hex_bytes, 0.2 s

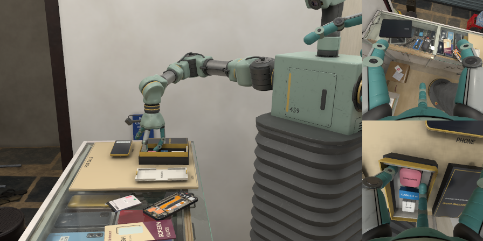R -111 509 1314, 0 100 -1, 37 1 93, 107, tips 0 -64 149, 98 56 127, -7 4 147. L 276 81 601, -75 65 -16, -53 -43 73, 142, tips 0 82 147, 71 -41 147, -71 -41 147. Base. Camera 552, 0 29 96, 100 0 0

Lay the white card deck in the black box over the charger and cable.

80280374D8008008003F58008008008008008008017F37FF800800800800800800000800800800800800800800800800800800800
